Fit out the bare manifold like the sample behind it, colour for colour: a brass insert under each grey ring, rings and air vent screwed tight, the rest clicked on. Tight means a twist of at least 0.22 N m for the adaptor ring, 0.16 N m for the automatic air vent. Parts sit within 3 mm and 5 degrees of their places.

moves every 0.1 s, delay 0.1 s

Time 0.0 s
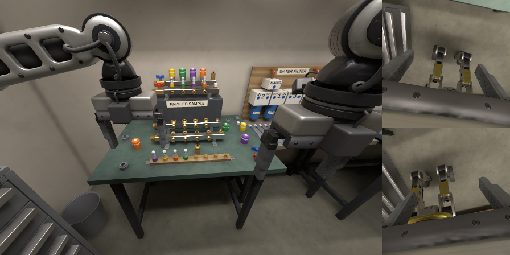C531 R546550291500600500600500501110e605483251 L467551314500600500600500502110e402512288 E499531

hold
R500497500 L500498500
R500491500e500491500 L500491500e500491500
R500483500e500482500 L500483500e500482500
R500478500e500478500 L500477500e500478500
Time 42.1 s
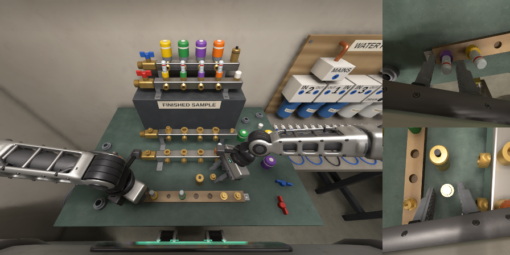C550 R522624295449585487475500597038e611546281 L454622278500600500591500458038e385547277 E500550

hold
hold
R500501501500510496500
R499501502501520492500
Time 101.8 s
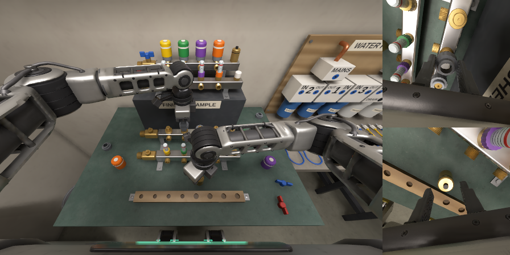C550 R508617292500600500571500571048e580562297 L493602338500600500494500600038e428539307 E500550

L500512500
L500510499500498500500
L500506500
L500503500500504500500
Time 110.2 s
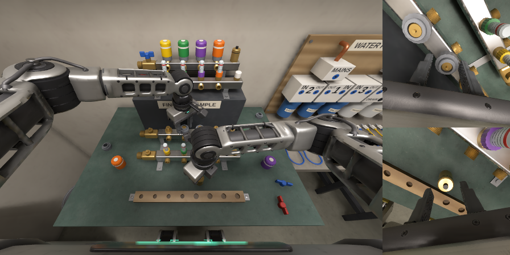C550 R508617292500600500571500571048e580562297 L493607338500600500423500436047e429536307 E500550

L500500500500475500500
L500500500500453500500
L500500500500443500500e500500500
L500500500500441500500
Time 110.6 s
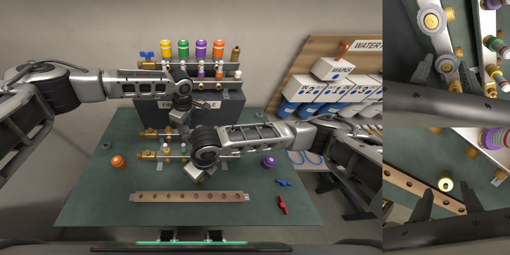C550 R508617292500600500571500571048e580562297 L493607338500600500461500408047e429537307 E500550

L500500500500440500500
L500501500500440500500
L499500500500441500500e500500500
L500500500499441500500
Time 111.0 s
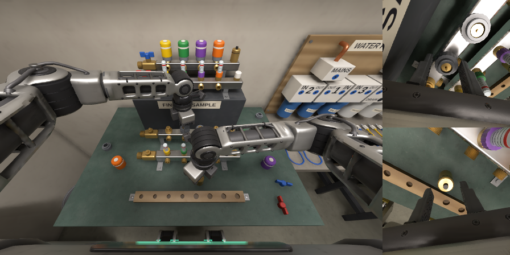C550 R508617292500600500571500571048e580562297 L493608338500600500548500412047e429538307 E500550

L500500500500441499500
L500500500500441500500e500502500
L500500500500440500500
L501500500500440500500
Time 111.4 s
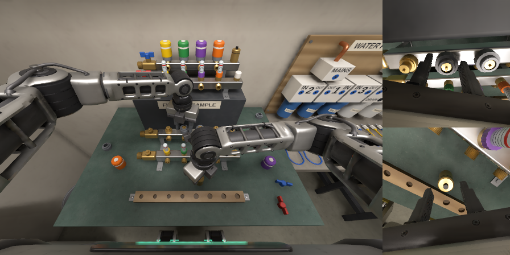C550 R508617292500600500571500571048e580562297 L493607338500600500598500482047e429539307 E500550

L500500500500441500500e499503499
L500500500500441500500
L500500500500441499500e500502500
L500500500500441499500
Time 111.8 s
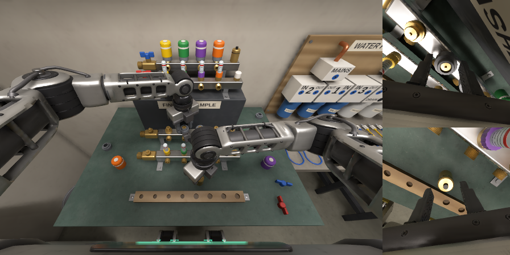C550 R508617292500600500571500571048e580562297 L493608338500600500575500566047e429540307 E500550

L499500500500440500500
L500500499500444500460e500502500
L500500500500466500460
L500500500500488500463
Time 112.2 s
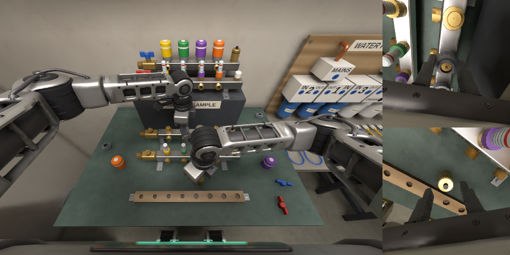C550 R508617292500600500571500571048e580562297 L493607338500600500502500600037e428541307 E500550

hold
L500500500500504500500
L500500500500525500500
L500500500500548500500
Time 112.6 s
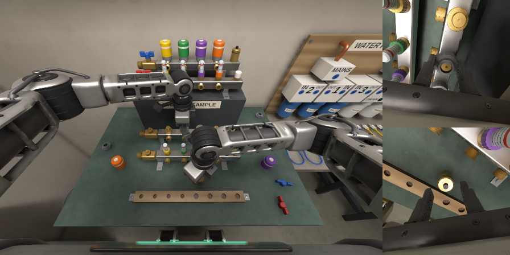C550 R508617292500600500571500571048e580562297 L493607338500600500505500600037e428541307 E500550

L500500500500558500500e501495501
L500500500500559500500
L500500500500559500500
L500500500500559500500e501496501
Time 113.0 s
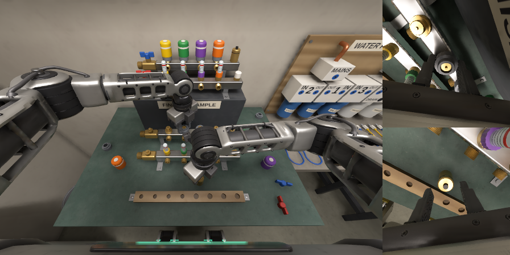C550 R508617292500600500571500571048e580562297 L493608338500600500579500562037e428540307 E500550

L500500500500560500500
L500500500500560500500
L500500500500559500500e499495500
L500500500500559500500
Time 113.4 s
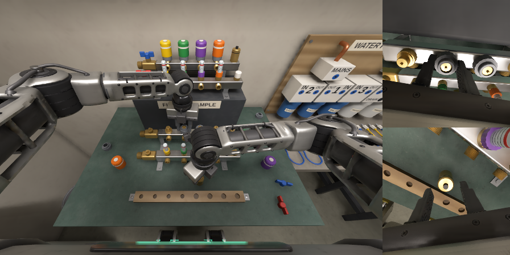C550 R508617292500600500571500571048e580562297 L493607338500600500597500477037e429539307 E500550

L500500500500560500500
L500500500500560500500
L500500500500559500500e500497500
L500500500500559500500
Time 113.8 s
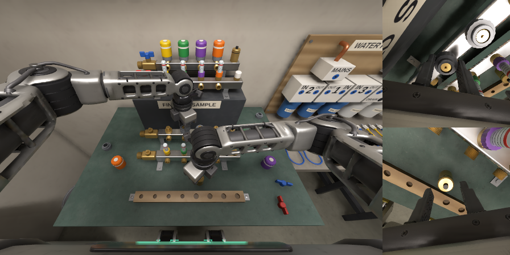C550 R508617292500600500571500571048e580562297 L493607338500600500543500410037e429538307 E500550

L500500500500560500500
L500500500500560500500e499497500
L500500500500559500500
L500500501500555500500
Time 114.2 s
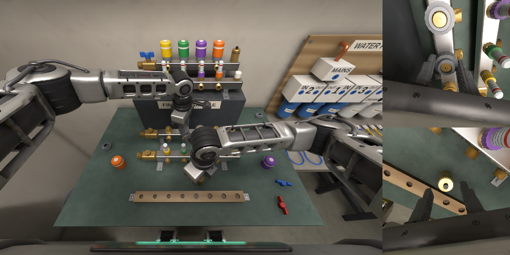C550 R508617292500600500571500571048e580562297 L493607338500600500456500410037e429537307 E500550

L500500501500535500500
hold
hold
hold
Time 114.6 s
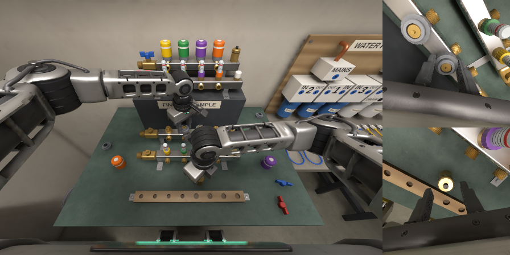C550 R508617292500600500571500571048e580562297 L493607338500600500423500436037e429537307 E500550

L500500501500500500510
hold
hold
hold
L500500499500486500500e499496500
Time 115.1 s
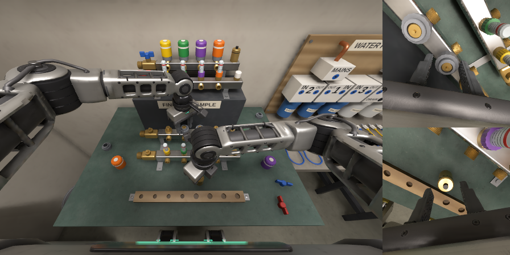C550 R508617292500600500571500571048e580562297 L493607338500600500423500436047e429537307 E500550

L500500500500463500500
L500500500500447500500
L500500500500441500500
L500500500500440500500e498500499
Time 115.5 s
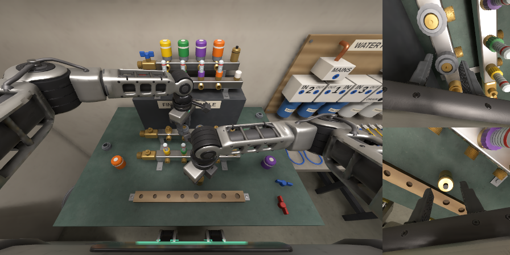C550 R508617292500600500571500571048e580562297 L493607338500600500461500408047e429537307 E500550

L500500500500441500500
L500500500500441500500
L500500500500440500500e498501499
L499500500500440500500
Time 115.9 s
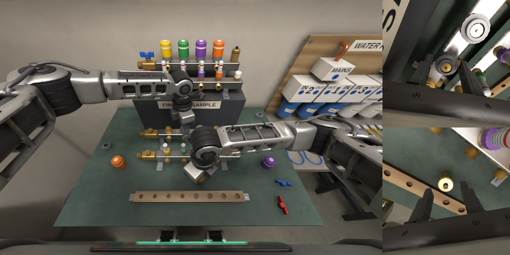C550 R508617292500600500571500571048e580562297 L493608338500600500548500412047e429538307 E500550

L500500500500441500500
L500500499499441500500e501503500
L500500500500441499500
L500500500500441500500e500501500
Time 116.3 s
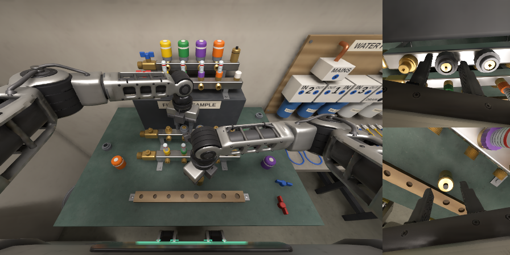C550 R508617292500600500571500571048e580562297 L493608338500600500598500483047e429539307 E500550

L500500500500441500500
L501500500500440500500
L500500500500440500500e499503499
L500500500500441500500
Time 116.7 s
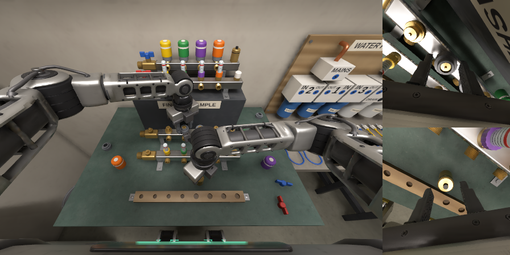C550 R508617292500600500571500571048e580562297 L493607338500600500575500566047e429541307 E500550

L500500500500441500500e499503499
L500501500500454500460
L500500500500478500460
L500500500500494500460
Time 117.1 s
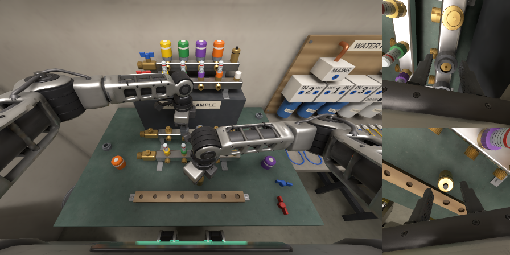C550 R508617292500600500571500571048e580562297 L493608338500600500503500600047e429542307 E500550

L500500500500499500490
L500500500500514499490
L500500500500538499490e499494501
L500500500500554500500
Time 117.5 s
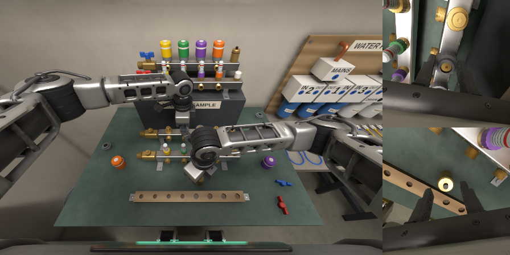C550 R508617292500600500571500571048e580562297 L493608338500600500506500600038e428542306 E500550

L500500500501559500500
L500500500501559500500
L500500500501559500500e501496501
L500500500501560500500
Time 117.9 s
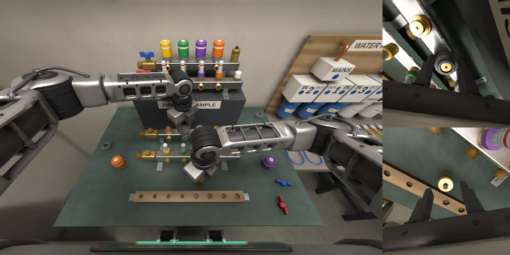C550 R508617292500600500571500571048e580562297 L493608338500600500579500562038e429541307 E500550

L500500500500560500500
L500500500500559500500e501495501
L500500500500559500500
L500500500500560500500
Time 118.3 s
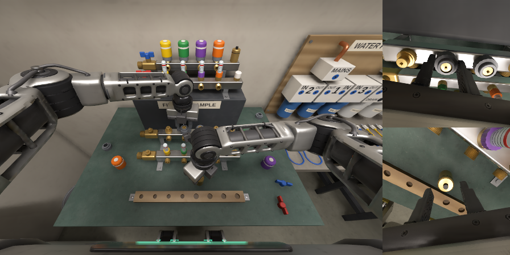C550 R508617292500600500571500571048e580562297 L493608338500600500597500477038e429539307 E500550

L500500500500560500500
L500500500500559500500e499496500
L500500500500559500500
L500500500500559500500
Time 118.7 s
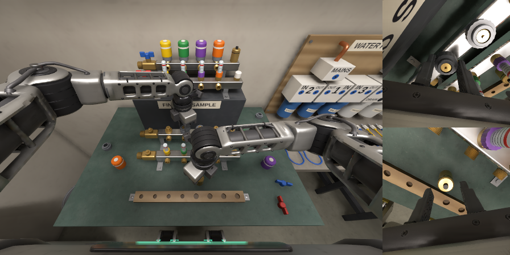C550 R508617292500600500571500571048e580562297 L493608338500600500543500410038e429538307 E500550

L500500500500559500500
L500500500500560500500e500497500
L500500500500560500500
L500500500500546500500
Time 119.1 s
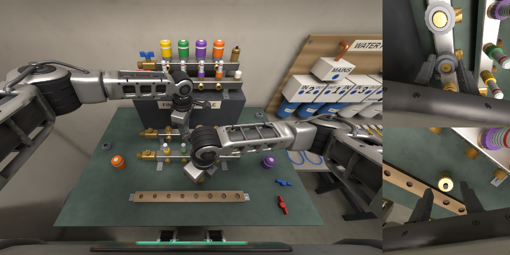C550 R508617292500600500571500571048e580562297 L493608338500600500456500410038e429537307 E500550

L500500501500522500500
hold
hold
L500500500500500500510
